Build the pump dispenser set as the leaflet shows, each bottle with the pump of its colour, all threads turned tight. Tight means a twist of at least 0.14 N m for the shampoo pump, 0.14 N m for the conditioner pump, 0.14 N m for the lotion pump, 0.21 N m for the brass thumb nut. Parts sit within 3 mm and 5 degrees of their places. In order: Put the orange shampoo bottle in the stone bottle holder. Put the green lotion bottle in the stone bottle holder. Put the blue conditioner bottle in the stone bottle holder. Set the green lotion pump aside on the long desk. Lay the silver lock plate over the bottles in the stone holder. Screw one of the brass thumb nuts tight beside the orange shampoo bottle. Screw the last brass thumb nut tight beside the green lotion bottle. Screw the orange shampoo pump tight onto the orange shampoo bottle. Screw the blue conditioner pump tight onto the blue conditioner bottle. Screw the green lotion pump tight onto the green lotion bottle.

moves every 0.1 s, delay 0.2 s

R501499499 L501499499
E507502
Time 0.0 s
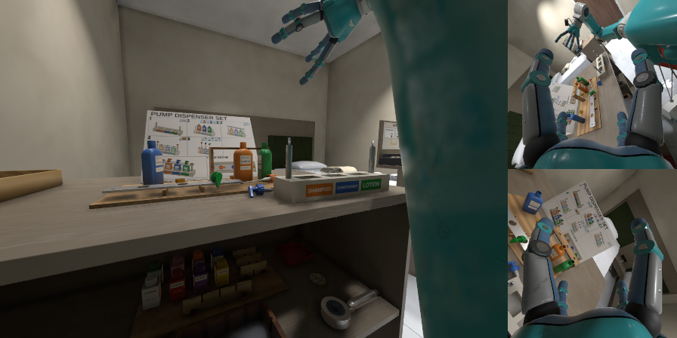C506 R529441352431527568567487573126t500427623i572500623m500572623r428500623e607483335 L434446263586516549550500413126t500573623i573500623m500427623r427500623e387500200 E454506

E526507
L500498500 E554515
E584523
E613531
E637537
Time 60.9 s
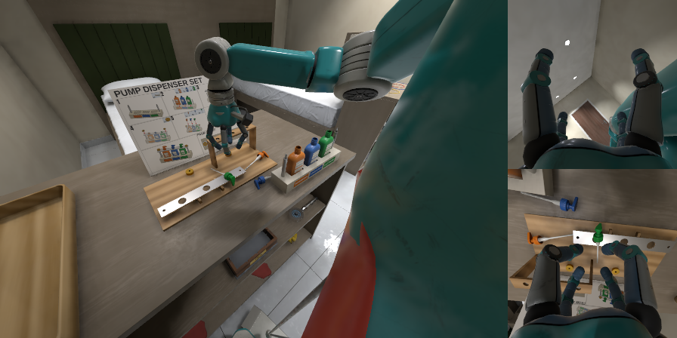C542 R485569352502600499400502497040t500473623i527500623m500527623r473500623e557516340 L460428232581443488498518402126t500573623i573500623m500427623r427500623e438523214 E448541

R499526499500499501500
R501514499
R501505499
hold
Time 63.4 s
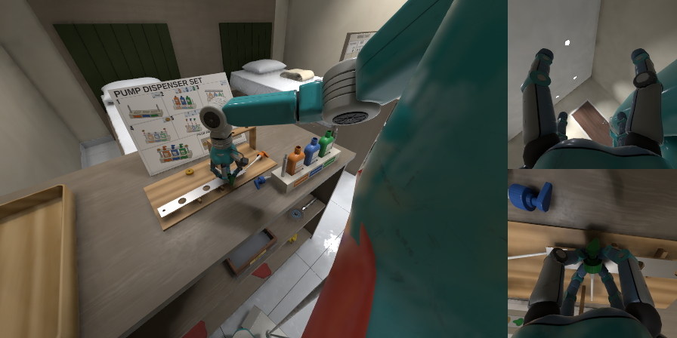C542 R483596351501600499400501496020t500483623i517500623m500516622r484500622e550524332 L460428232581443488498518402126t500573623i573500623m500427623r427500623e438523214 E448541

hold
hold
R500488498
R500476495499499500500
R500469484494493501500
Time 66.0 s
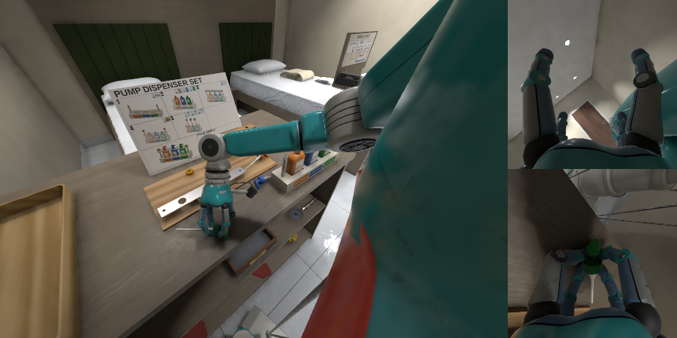C542 R481601305496583444426460446019t500483622i516500622m500516622r485500622e551533321 L460428232581443488498518402126t500573623i573500623m500427623r427500623e438523214 E448541

R501503499i482497490m502486493r515497492
R501498500i482497490m502486493r515497492
Ri482497490m502486493r515497492
Ri482497490m502486493r515497492
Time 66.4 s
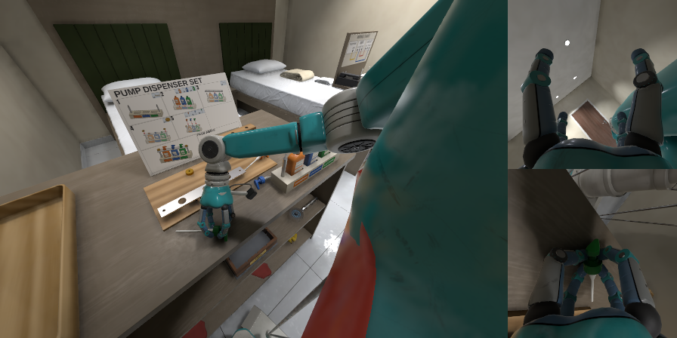C541 R481602305496583444426460446019t500484621i516500622m500516622r484500622e550533321 L460428232581443488498518402126t500573623i573500623m500427623r427500623e438523214 E448541

R500499499i482497490m502486493r515497492
Ri482497490m502486493r515497492
Ri482497490m502486493r515497492
Rt500508497i487498494m501490496r511498495
R500498500499500500500t500502499i496499499m500497499r503499499
Rt500499500i501500500m500501500r499500500
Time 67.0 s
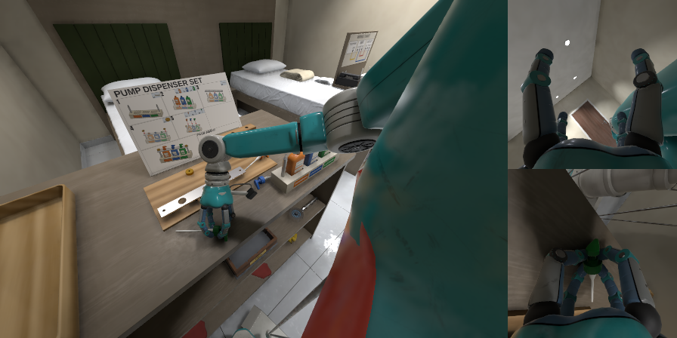C542 R481602305496583444426460446019t500484621i516500622m500516622r484500622e550533321 L460428232581443488498518402126t500573623i573500623m500427623r427500623e438523214 E448541

Rt500498500i502500500m500502500r498500500
Rt500498499i502500499m500502499r498500499
hold
Rt500498500
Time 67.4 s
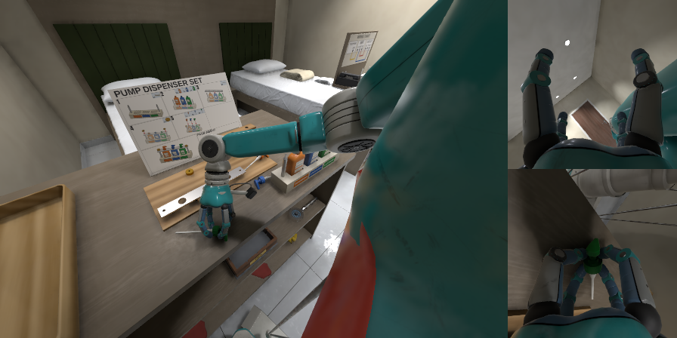C542 R481602305496582443426460446024t500482622i519500623m500519623r482500623e550533321 L460428232581443488498518402126t500573623i573500623m500427623r427500623e438523214 E448541

Rr499500500
hold
R501498500t500498500i502500500m500501500r499500500
R501496502i501500500
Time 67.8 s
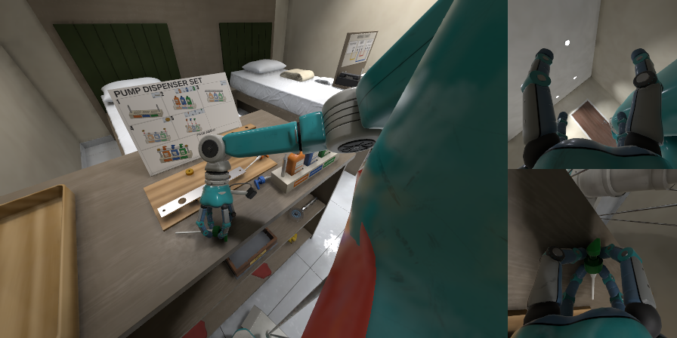C542 R481602305496582443426460446026t500480621i520500622m500519622r481500622e550533321 L460428232581443488498518402126t500573623i573500623m500427623r427500623e438523214 E448541

R501492504
R501487507t500499501i502500501m500503501r497500501
R501485509t500498502i503500501m500503501r496500501
R501490506m500503501
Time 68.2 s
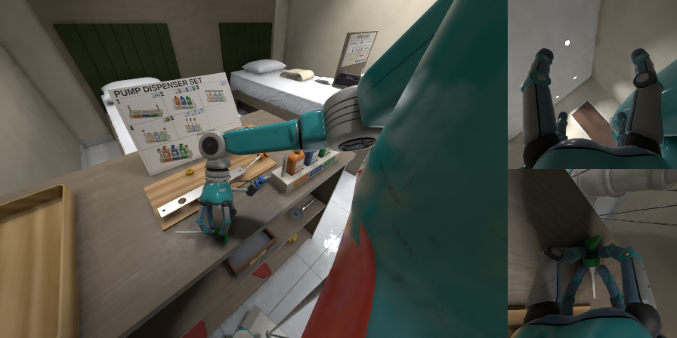C542 R481599307496582443426460446029t500478621i521500622m500521622r480500622e551532323 L460428232581443488498518402126t500573623i573500623m500427623r427500623e438523214 E448541

hold
Rt500499500
Ri501500500
R500496501500501500500
R499488503502503498500
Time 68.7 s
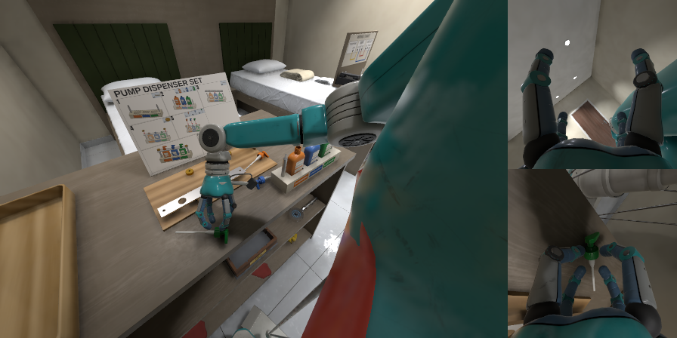C542 R481597308496582443426460446034t500476623i523500623m500523623r477500623e551532324 L460428232581443488498518402126t500573623i573500623m500427623r427500623e438523214 E448541

R496480509505506496500t500495500i505500500m500506500r494500500
R491480521511513492500t500486500i514500500m500514500r486500500
R486485531516520488500t500483500i517500500m500517500r483500500
R484490536519525487500t500488500
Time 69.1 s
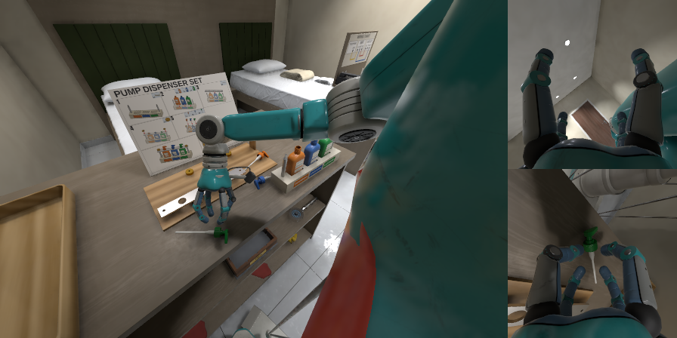C542 R480591312496585448420466450040t500473623i526500623m500526623r474500623e552530325 L460428232581443488498518402126t500573623i573500623m500427623r427500623e438523214 E448541

R484493538520526489500
R484495537521527491500
R485495536520526493500
R487496530517523496500
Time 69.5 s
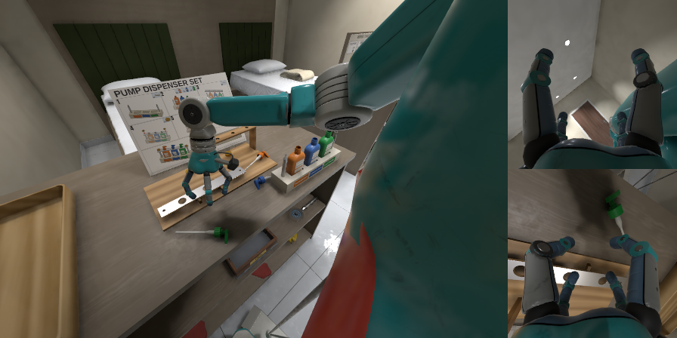C542 R473588328498597475403492477069t500459623i541500623m500541623r459500623e546526329 L460428232581443488498518402126t500573623i573500623m500427623r427500623e438523214 E448541

R490497522514517498500
R495498512508510499500
R498498505503504500500
hold
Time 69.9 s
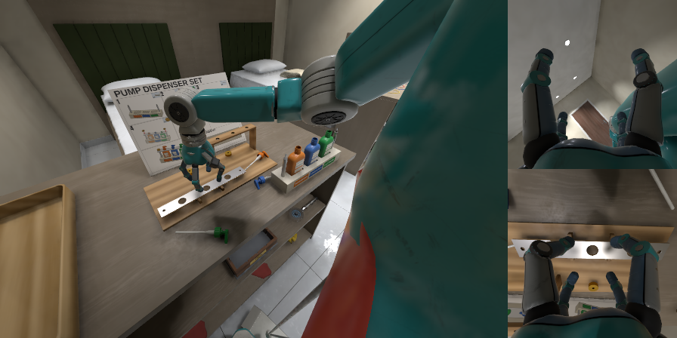C542 R467587340500600498400500506069t500459623i542500623m500541623r459500623e539524330 L460428232581443488498518402126t500573623i573500623m500427623r427500623e438523214 E448541

hold
R500500498t500501500i499500500m500499500r501500500
R495506494500501500500
R489512490
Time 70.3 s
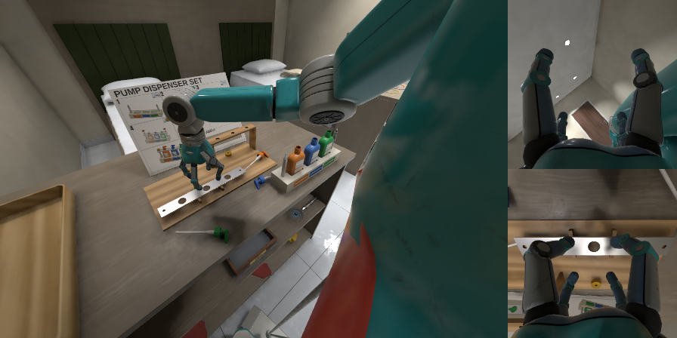C542 R467587341500600499400500508069t500459623i542500623m500541623r459500623e538523330 L460428232581443488498518402126t500573623i573500623m500427623r427500623e438523214 E448541

R487514489
R488514490
R493513494
R498512498
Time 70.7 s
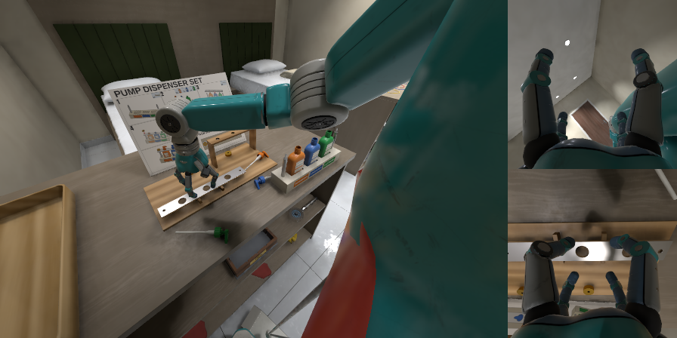C542 R463593337500600499400500509068t500459623i541500623m500541623r459500623e534524327 L460428232581443488498518402126t500573623i573500623m500427623r427500623e438523214 E448541

R501510499
R501506500
R501503500
hold
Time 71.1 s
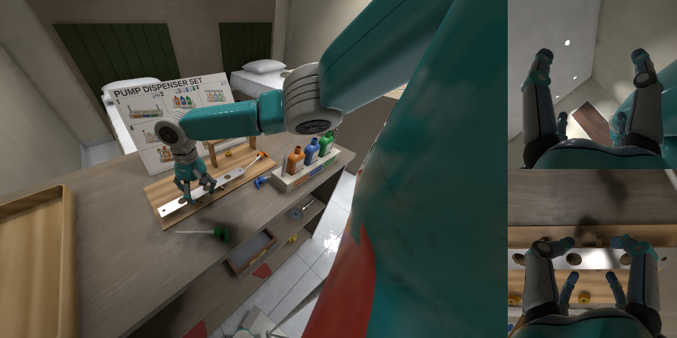C542 R461598336500600499400500509068t500459623i541500623m500540623r459500623e530525324 L460428232581443488498518402126t500573623i573500623m500427623r427500623e438523214 E448541

hold
Rt500504500i496500500m500496500r504500500
Rt500511500i489500500m500489500r511500500
Rt500506499i491500499m500491499r509500499
Rt500502500i498500500m500498500r502500500
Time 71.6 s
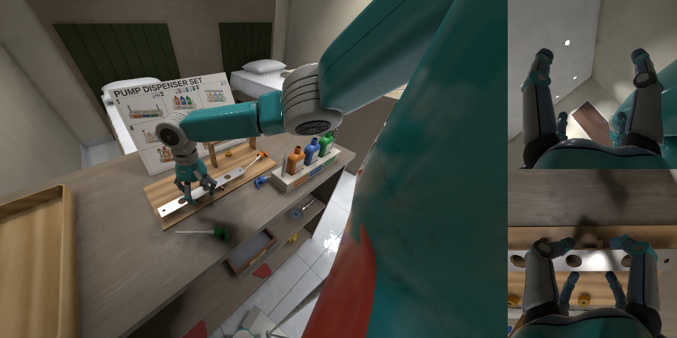C542 R461599336500600499400500509064t500462623i539500623m500539623r461500623e530525324 L460428232581443488498518402126t500573623i573500623m500427623r427500623e438523214 E448541

Rt500506498i493500498m500493498r507500498
Rt500516496i480500494m500480494r520500494
Rt500523491i469500487m500469487r531500487
Rt500523491i468500486m500469486r532500486
Ri470500486r530500486
Rt500521491i471500487m500471487r529500487
Rt500520492i472500488m500472488r529500488
Rr528500488
hold
R500496499
R501487499t500519493i473500489m500473489
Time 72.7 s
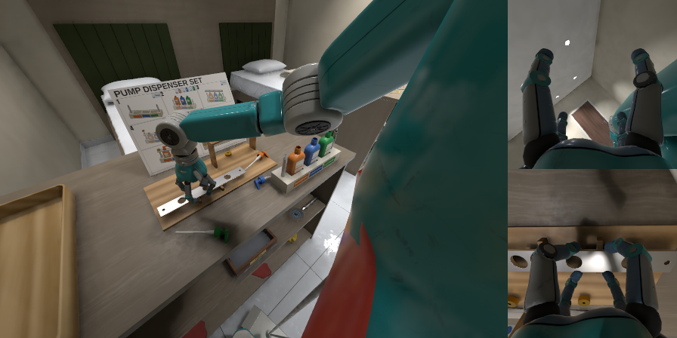C542 R461599336500600499400500509050t500468622i532500622m500532622r468500622e530526324 L460428232581443488498518402126t500573623i573500623m500427623r427500623e438523214 E448541

R501475500
R504461502
R506450503r527500489
R509444504500501500500
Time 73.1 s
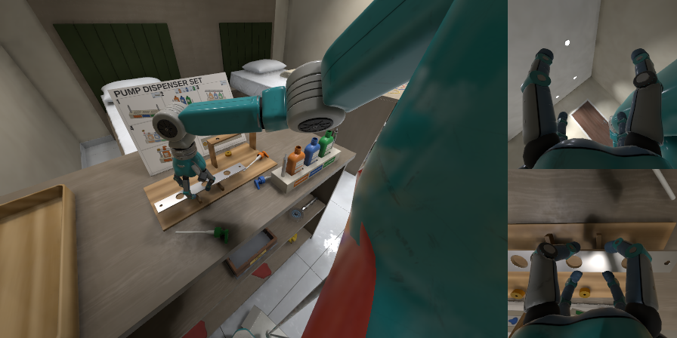C542 R462592336500600499400500509050t500468622i532500622m500532622r468500622e532525325 L460428232581443488498518402126t500573623i573500623m500427623r427500623e438523214 E448541

R514444506
R525452511
R537463517
R547479521
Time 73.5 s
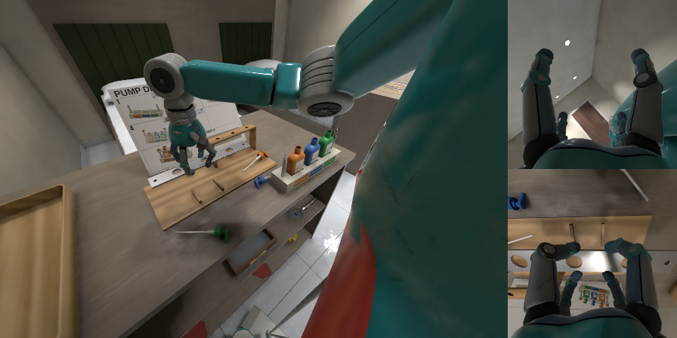C542 R467569339499600500401499510050t500468622i532500622m500532622r468500622e538521333 L460428232581443488498518402126t500573623i573500623m500427623r427500623e438523214 E448541

R553492523
R554498524500501500500
R554498524
R553498524
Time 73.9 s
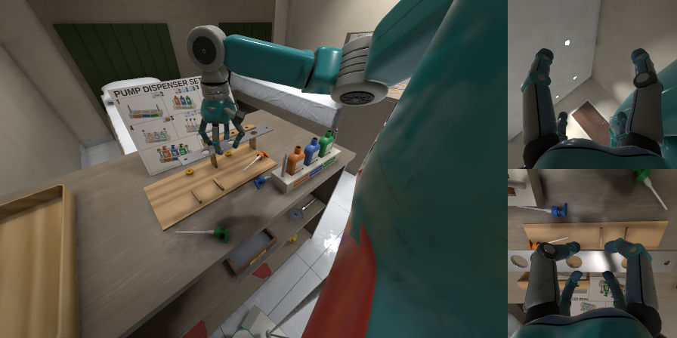C542 R487562348500600499401500510050t500468622i532500622m500532622r468500622e556517339 L460428232581443488498518402126t500573623i573500623m500427623r427500623e438523214 E448541

R553498524501500500500
R554499524
R554499524
R554498524500501499500
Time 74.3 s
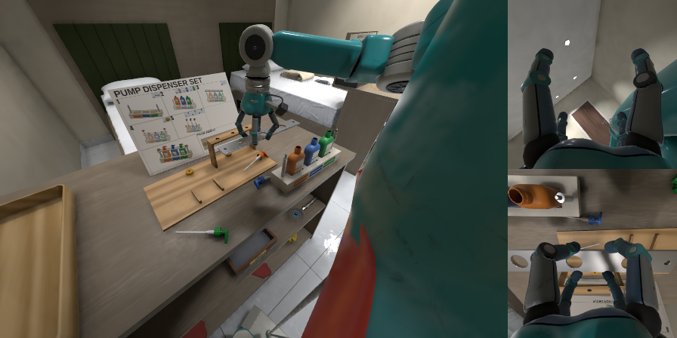C542 R510562359499600500401499511050t500468622i532500622m500532622r468500622e577512340 L460428232581443488498518402126t500573623i573500623m500427623r427500623e438523214 E448541

R554498524
R553499519
R550499512
R538500500501500500500
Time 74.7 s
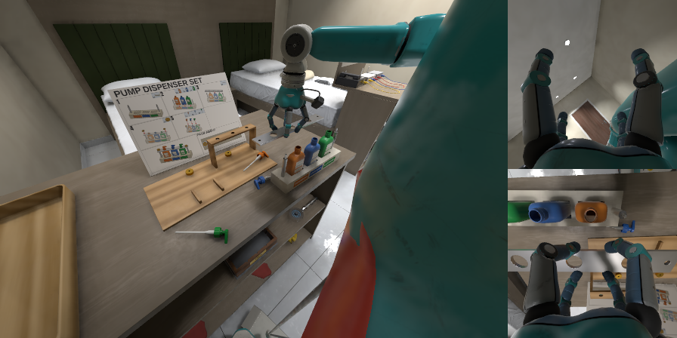C542 R533562370500600500401500512050t500468622i532500622m500532622r468500622e595504337 L460428232581443488498518402126t500573623i573500623m500427623r427500623e438523214 E448541

R524501492
R512501491
R505499496
hold
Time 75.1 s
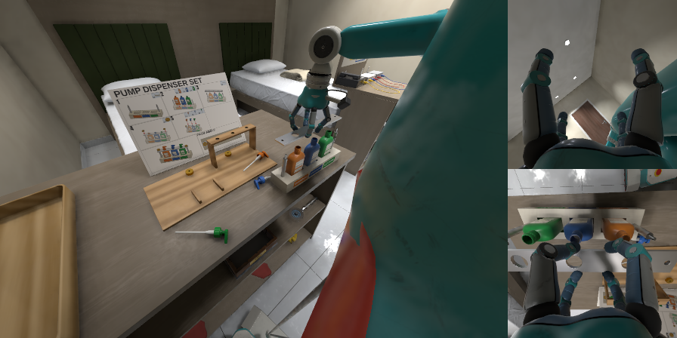C542 R547563370499600501401499512050t500468622i532500622m500532622r468500622e607497332 L460428232581443488498518402126t500573623i573500623m500427623r427500623e438523214 E448541

R501499499
hold
hold
hold
hold
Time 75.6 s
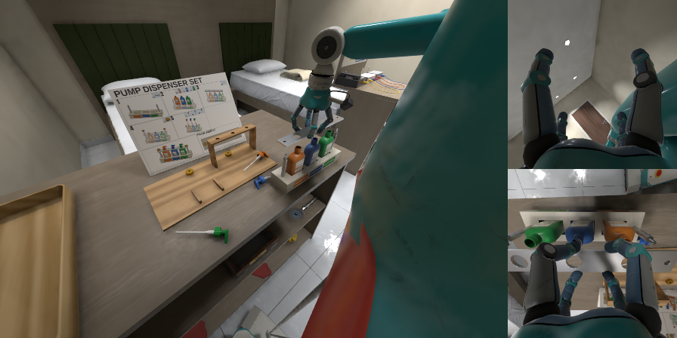C542 R548563369500600501401499512050t500468622i532500622m500532622r468500622e609497331 L460428232581443488498518402126t500573623i573500623m500427623r427500623e438523214 E448541

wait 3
R502503497
R504508494499501500500
R504510493499501499500
R504508495
R502504497500500499500
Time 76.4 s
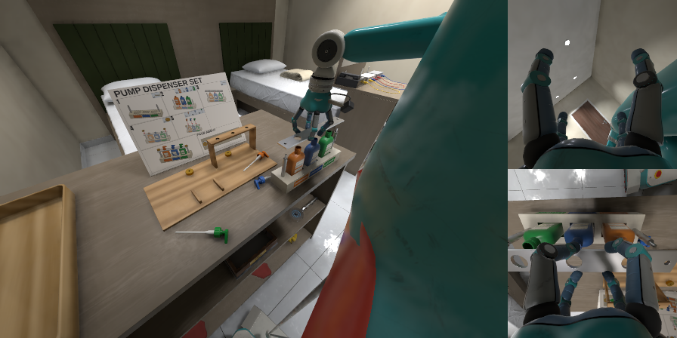C542 R548565368500600500401500513050t500468622i532500622m500532622r468500622e609498330 L460428232581443488498518402126t500573623i573500623m500427623r427500623e438523214 E448541

R502502497
hold
hold
R500499500
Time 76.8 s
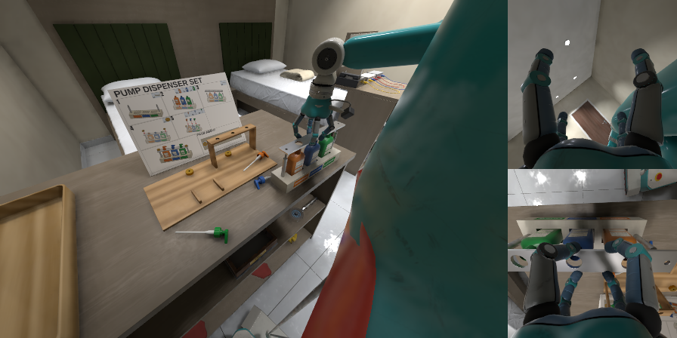C542 R549568366501600500401501513050t500468622i532500622m500532622r468500622e609499330 L460428232581443488498518402126t500573623i573500623m500427623r427500623e438523214 E448541

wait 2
R500499499m499473489
R500501499m499473489
R500502500m499473489
R501502500m499473489
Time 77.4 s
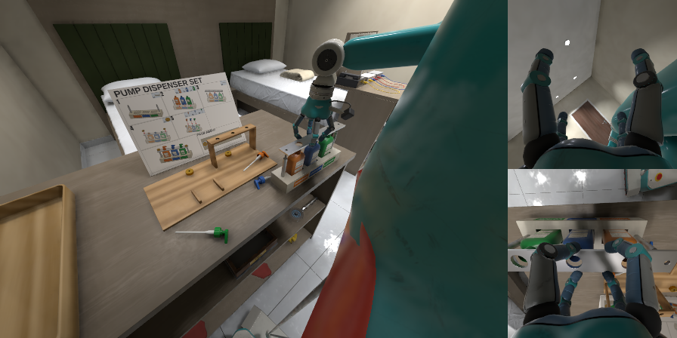C542 R549569366501600500401501513050t500468622i532500622m500532622r468500622e609499330 L460428232581443488498518402126t500573623i573500623m500427623r427500623e438523214 E448541

R501501500m499473489
R501501499m499473489
R500501500m499473489
R500501500m499473489
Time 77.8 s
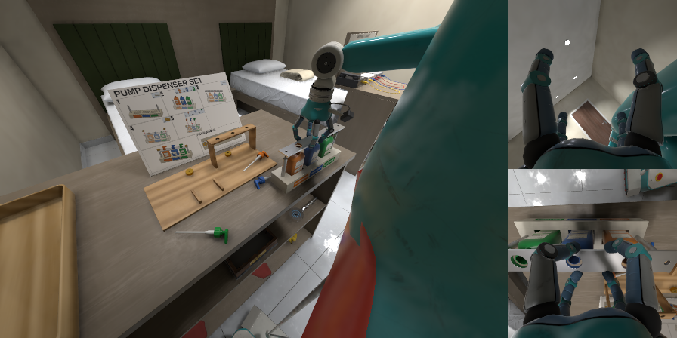C542 R549570366501600499401501513050t500468622i532500622m500532622r468500622e609500329 L460428232581443488498518402126t500573623i573500623m500427623r427500623e438523214 E448541

R500501500m499473489
R500501499m498473489
R500502499m498473489
R501503499m498473489
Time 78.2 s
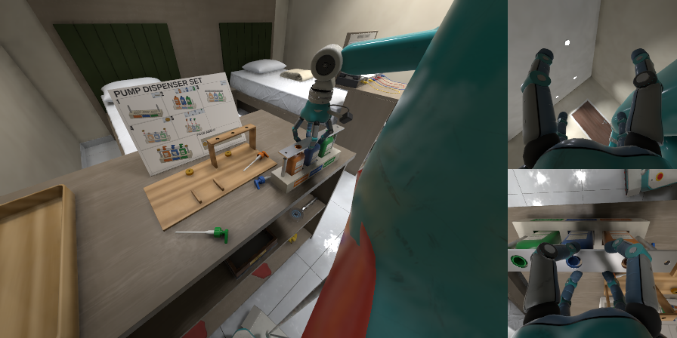C542 R549571366501600500401501513050t500468622i532500622m500532622r468500622e609500329 L460428232581443488498518402126t500573623i573500623m500427623r427500623e438523214 E448541

R501504500i474499489m498473489
R500504499i474499489m498473489
R500503499i473499489m498473489r527499488
Ri473499489m498473489r527499488
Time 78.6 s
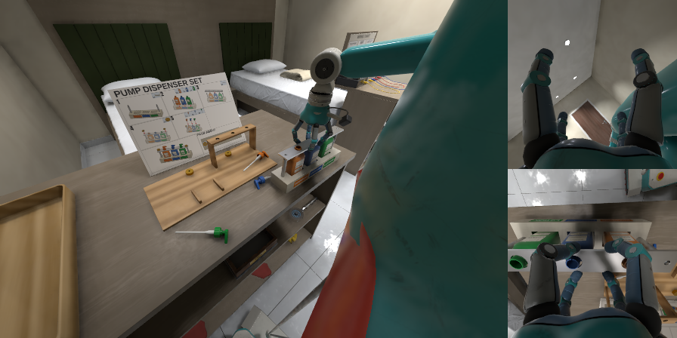C542 R549573366501600500401501513050t500468622i532500622m500532622r468500622e608501329 L460428232581443488498518402126t500573623i573500623m500427623r427500623e438523214 E448541

R500501500i473499489m498473489
Ri473499489m498473489
Ri473499489m498473489
Ri473499489m498473489
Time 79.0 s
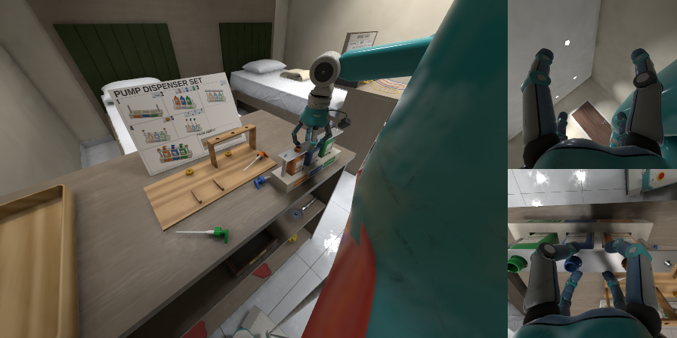C542 R549575366501600500401501513050t500468622i532500622m500532622r468500622e608502329 L460428232581443488498518402126t500573623i573500623m500427623r427500623e438523214 E448541

Ri473499489m498473489
Ri473499489m498473489
R501499499t500515495i479499493m499479492r521499492
Rt500505498i493500498m499492498r508500498
Rt500499500i501500500m500501500r499500500
Rt500498500i502500500m500502500r498500500
Rt500498500i502500500m500503500r497500500
Rt500497500i503500500m500503500r497500500
Rt500494500i506500500m500506500r494500500
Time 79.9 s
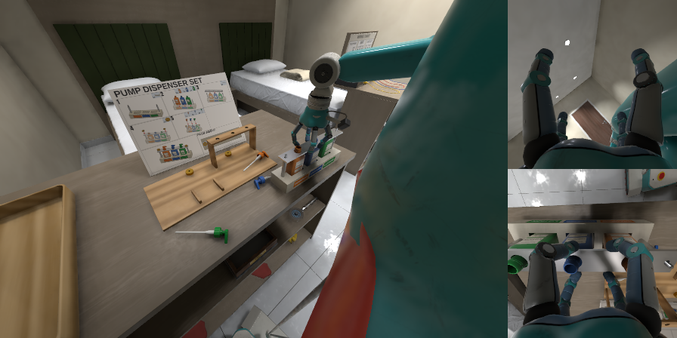C542 R549575366501600500401501513056t500465623i535500623m500535623r465500623e608502329 L460428232581443488498518402126t500573623i573500623m500427623r427500623e438523214 E448541

Rt500494500i506500500
R500499500t500497500i504500500
hold
hold
hold
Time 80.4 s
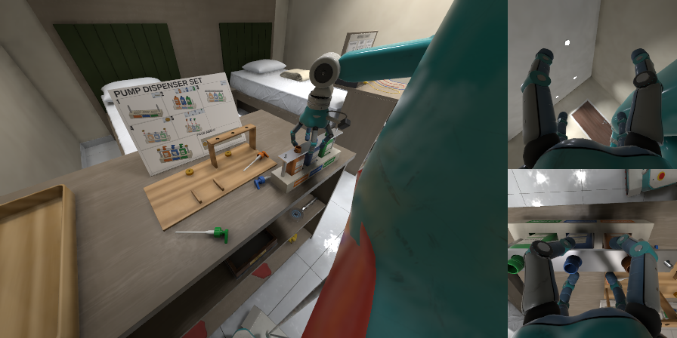C542 R549575366501600500401501513068t500459623i541500623m500540623r459500623e608502329 L460428232581443488498518402126t500573623i573500623m500427623r427500623e438523214 E448541

R500488500500499501500m500500501
R497475500502497501500t500504501i496500501m500496501r504500501
R490465500506492503500t500503500i495500500m500495500r505500500e507485502
R481460500511485505500t500511498i483500497m500484497r516500497e507484502
R473469500515479506500t500503499i496500499m500495499r504500499
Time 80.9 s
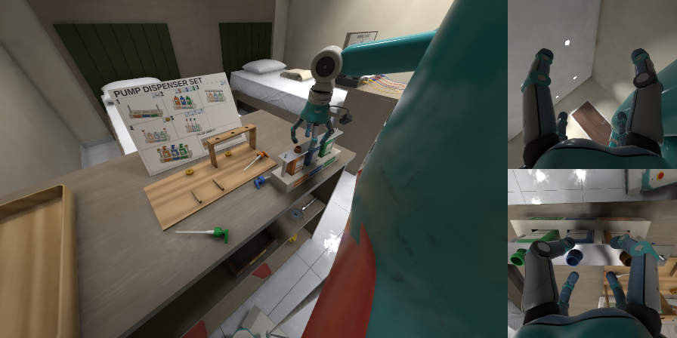C542 R549570366500600501401500511066t500460623i540500623m500540623r460500623e609500329 L460428232581443488498518402126t500573623i573500623m500427623r427500623e438523214 E448541

R467480501519476506500t500499501i502500501m500502501r498500501
R464491502521475504500
R463496502522474503500i504500501
R464499501523475502500t500499500m500502500
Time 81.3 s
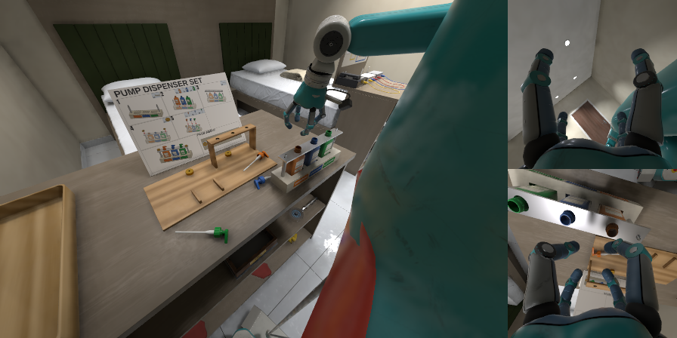C542 R538558367489597520402493482053t500466622i533500622m500532622r467500622e610495330 L460428232581443488498518402126t500573623i573500623m500427623r427500623e438523214 E448541

R464500501524477500500
R464500501525478498500
R463500501526479497500
R464503502527480495500
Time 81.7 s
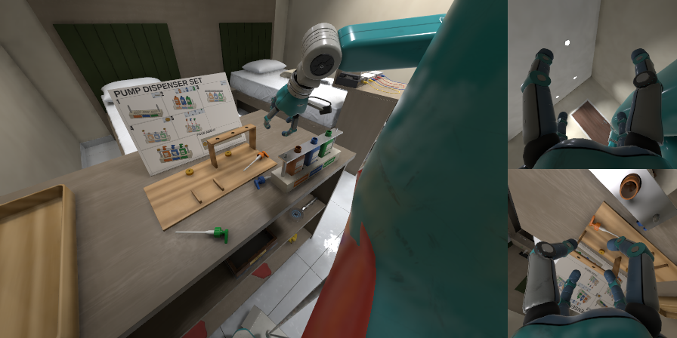C542 R522557368475585546415503447060t500463623i536500623m500536623r464500623e606500332 L460428232581443488498518402126t500573623i573500623m500427623r427500623e438523214 E448541

R464508502527482494500
R465521502526484494500
R467534502525486494500
R472544501520490494500
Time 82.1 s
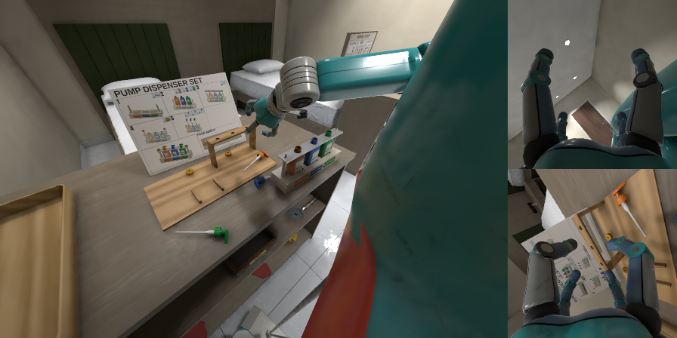C542 R505559370463565566435532431060t500463623i536500623m500537623r464500623e597511332 L460428232581443488498518402126t500573623i573500623m500427623r427500623e438523214 E448541

R477550502516493495500
R480549508512495496500
R481543513508497497500
R485531516504498499500
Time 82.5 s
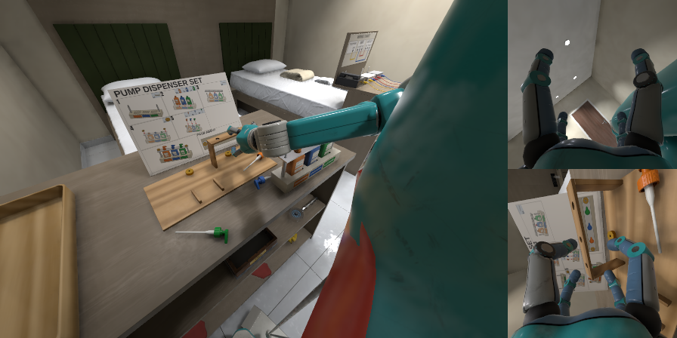C542 R492576371456547577450558436060t500463623i536500623m500537623r464500623e584526325 L460428232581443488498518402126t500573623i573500623m500427623r427500623e438523214 E448541

R489518516
R495508511500500500500
R498502505
hold
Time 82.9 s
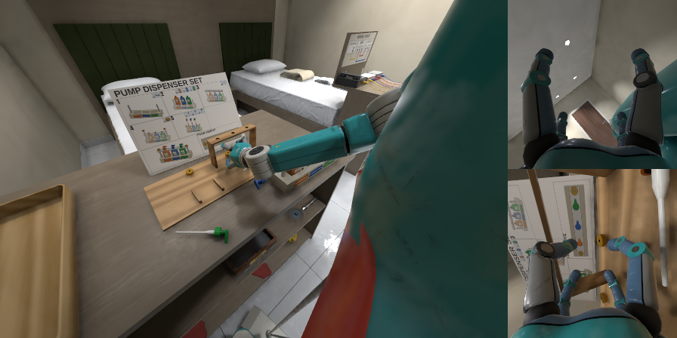C542 R485590377454541579453564439060t500463623i536500623m500537623r464500623e571532322 L460428232581443488498518402126t500573623i573500623m500427623r427500623e438523214 E448541

hold
hold
R499504505
R496510511
